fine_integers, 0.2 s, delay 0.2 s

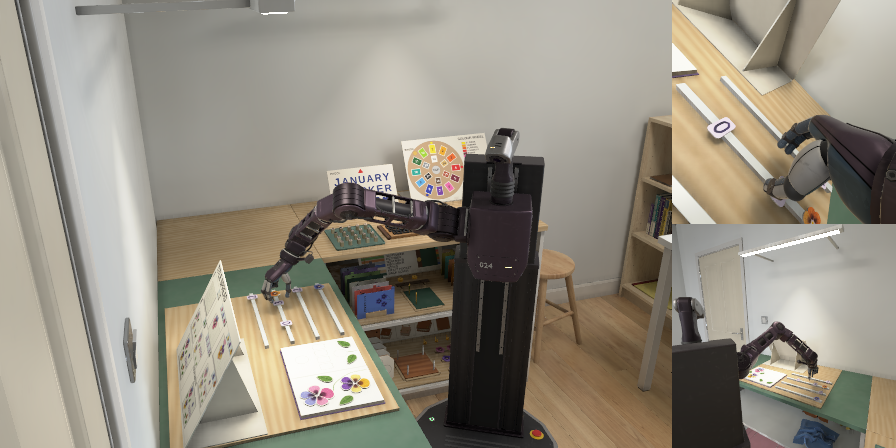R 198 -652 866, 3 6 -100, 64 -77 -2, 41, tips 12 13 104, 20 66 105, 5 67 105, -9 34 55, -18 33 50. Base. Camera 1783 -24 1819, -89 -24 -39, -25 97 -3
19822,-65162,86640,-29139,-10508,-763,4105,1241,1261,10438,2015,6597,10515,528,6655,10515,-868,3395,5513,-1821,3302,5022,0,0,0

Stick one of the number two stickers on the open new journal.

15371,-74411,85032,-30211,-8459,-837,4105,1252,1240,10439,2012,6604,10513,524,6660,10512,-876,3405,5462,-1796,3304,5037,-3,2,-6
